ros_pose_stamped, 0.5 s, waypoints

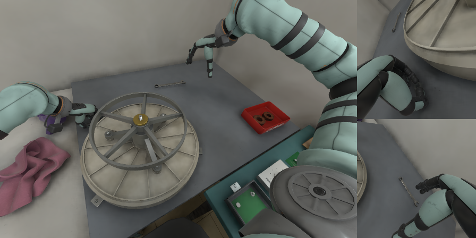R 512 -334 207, -1 0 -100, 99 17 -1, 81, tips 13 -11 103, 20 89 104, 6 89 105. L 598 36 -3, 0 0 -100, -40 92 0, 3, tips 15 -27 90, 15 -49 91, 5 -37 60. Base. Head -30 38. Camera 181 -44 435, 53 -39 -75, -48 -87 11
right_pose: {position: {x: 0.5122, y: -0.3343, z: 0.2066}, orientation: {x: -0.644, y: -0.765, z: 0.003, w: 0.001}}
right_gripper: {position: 0.0806}
right_thumb: {thumb_x: 0.0126, thumb_y: -0.0106, thumb_z: 0.1032}
right_index: {index_x: 0.0200, index_y: 0.0890, index_z: 0.1044}
right_middle: {middle_x: 0.0056, middle_y: 0.0894, middle_z: 0.1054}
left_pose: {position: {x: 0.5983, y: 0.0363, z: -0.0026}, orientation: {x: 0.206, y: -0.979, z: 0.000, w: 0.001}}
left_gripper: {position: 0.0032}
left_thumb: {thumb_x: 0.0148, thumb_y: -0.0269, thumb_z: 0.0896}
left_index: {index_x: 0.0153, index_y: -0.0488, index_z: 0.0909}
left_middle: {middle_x: 0.0051, middle_y: -0.0368, middle_z: 0.0595}
base: {forward: 0.0000, left: 0.0000, turn_left: 0.000}
head: {pan: -0.517, tilt: 0.666}

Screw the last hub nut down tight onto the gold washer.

right_pose: {position: {x: 0.5120, y: -0.3343, z: 0.2067}, orientation: {x: -0.644, y: -0.765, z: 0.003, w: 0.001}}
right_thumb: {thumb_x: 0.0127, thumb_y: -0.0109, thumb_z: 0.1034}
right_index: {index_x: 0.0199, index_y: 0.0889, index_z: 0.1046}
right_middle: {middle_x: 0.0056, middle_y: 0.0896, middle_z: 0.1053}
left_pose: {position: {x: 0.5982, y: 0.0359, z: 0.0273}, orientation: {x: 0.206, y: -0.979, z: 0.000, w: 0.001}}
left_gripper: {position: 0.0000}
left_thumb: {thumb_x: 0.0158, thumb_y: -0.0359, thumb_z: 0.0860}
left_index: {index_x: 0.0172, index_y: -0.0404, index_z: 0.0877}
left_middle: {middle_x: 0.0051, middle_y: -0.0368, middle_z: 0.0560}
base: {forward: 0.0000, left: 0.0001, turn_left: 0.000}
head: {pan: -0.519, tilt: 0.665}
